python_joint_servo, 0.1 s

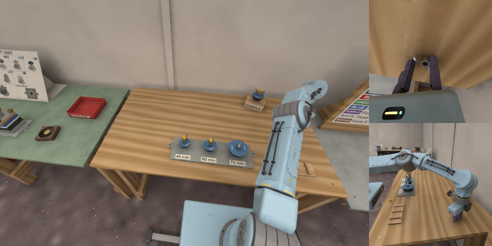R joints 16 76 -47 40 20 92 -14, 686 -341 15, 0 1 -100, 85 53 1, 34. Torso joints 508. Base. Camera 17 194 653, 65 8 -76, 12 -99 0
arm.servo_j([0.278, 1.318, -0.821, 0.692, 0.348, 1.605, -0.241])
arm.gripper.move(0.034)
torso.move(0.508)
base.move(0.000, 0.000, 0.000)

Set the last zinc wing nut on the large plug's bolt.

arm.gripper.move(0.001)
